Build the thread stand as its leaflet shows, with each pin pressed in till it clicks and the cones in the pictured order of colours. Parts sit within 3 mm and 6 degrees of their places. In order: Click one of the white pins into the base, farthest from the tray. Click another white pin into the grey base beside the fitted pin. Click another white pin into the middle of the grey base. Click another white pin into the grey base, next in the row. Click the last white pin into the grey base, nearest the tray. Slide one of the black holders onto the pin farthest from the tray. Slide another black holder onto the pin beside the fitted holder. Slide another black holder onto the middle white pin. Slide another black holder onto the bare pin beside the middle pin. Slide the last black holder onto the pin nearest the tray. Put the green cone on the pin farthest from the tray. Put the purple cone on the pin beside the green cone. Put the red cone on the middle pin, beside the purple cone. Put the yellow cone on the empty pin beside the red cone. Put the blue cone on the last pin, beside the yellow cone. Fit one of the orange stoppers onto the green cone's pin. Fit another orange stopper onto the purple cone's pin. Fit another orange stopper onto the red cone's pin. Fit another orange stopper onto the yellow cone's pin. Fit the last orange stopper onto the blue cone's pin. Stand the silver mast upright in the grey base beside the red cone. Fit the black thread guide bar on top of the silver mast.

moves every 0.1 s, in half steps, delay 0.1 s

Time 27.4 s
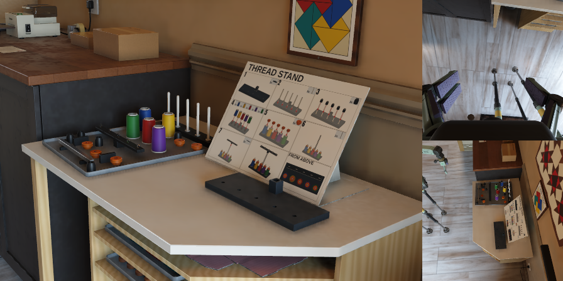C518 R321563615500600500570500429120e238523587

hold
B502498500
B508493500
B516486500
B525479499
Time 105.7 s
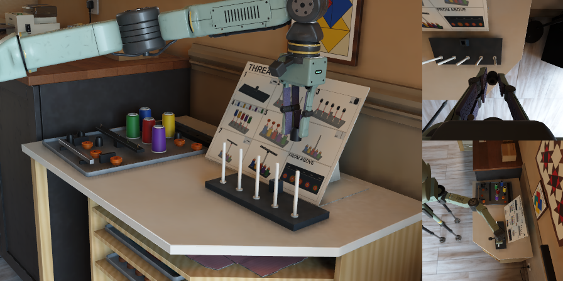C518 R549584532499600500562500422022e465540559

R503528503
hold
R499502503
hold
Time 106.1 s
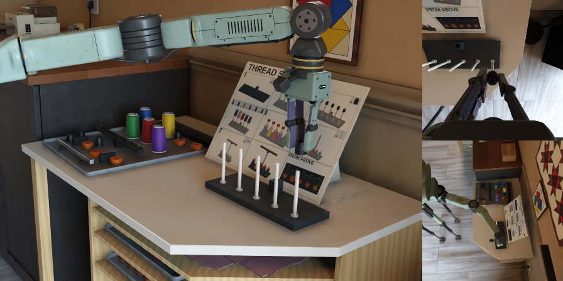C518 R550589532500600500562500422022e465541560

hold
hold
R497518499
R497536497
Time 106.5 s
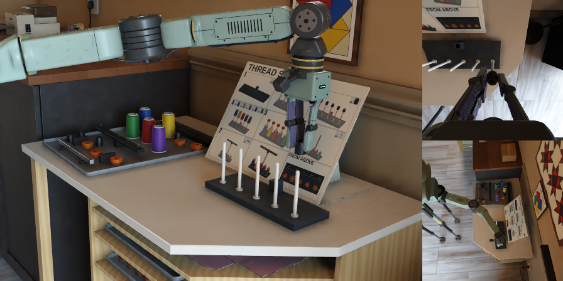C518 R550590532500600500562500422022e465542561

R497540499
R499534498
R500528500
R500530500
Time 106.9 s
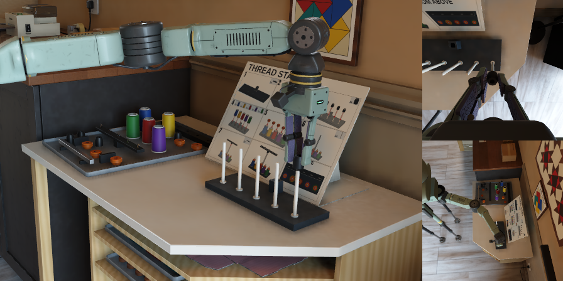C518 R549598532500600500562500422022e465546563

R500544500
R500560500
R500566500
R500568500
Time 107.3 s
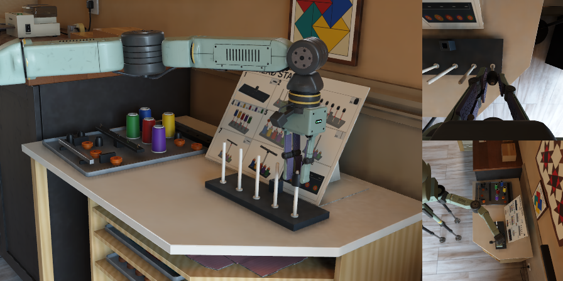C518 R549610532500600500562501422022e465552564

R500560500
R500552500
R500540500
R500528500
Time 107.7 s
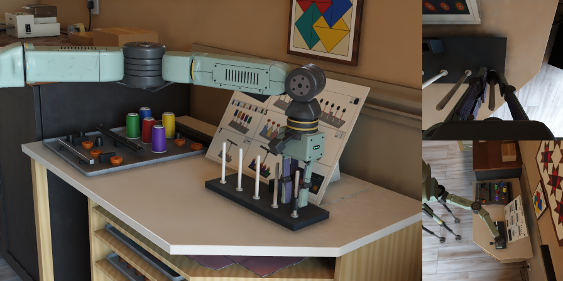C518 R549622532500600500562500422022e465558564

R500514500
hold
hold
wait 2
R500500500500500500520
